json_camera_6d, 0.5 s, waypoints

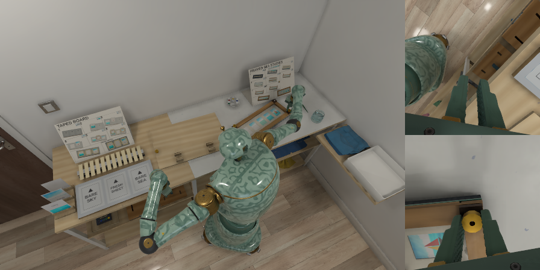R 680 -193 1745, 1 58 82, 70 57 -42, 23. L -218 335 1280, 1 58 82, -75 -53 39, 14. Base. Camera 1382, -1 -58 -82
{"right": {"position": [0.680, -0.193, 1.745], "rotation": [0.709, -0.580, 0.400, 0.705, 0.573, -0.419], "gripper": 0.023}, "left": {"position": [-0.218, 0.335, 1.280], "rotation": [-0.659, 0.616, -0.432, -0.752, -0.535, 0.385], "gripper": 0.014}, "base": [0.000, 0.000, 0.000]}

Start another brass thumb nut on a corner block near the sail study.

{"right": {"position": [0.679, -0.192, 1.746], "rotation": [0.919, 0.312, -0.241, -0.394, 0.751, -0.529], "gripper": 0.000}, "left": {"position": [-0.218, 0.335, 1.280], "rotation": [-0.659, 0.616, -0.432, -0.752, -0.535, 0.385], "gripper": 0.014}, "base": [0.000, 0.000, 0.000]}
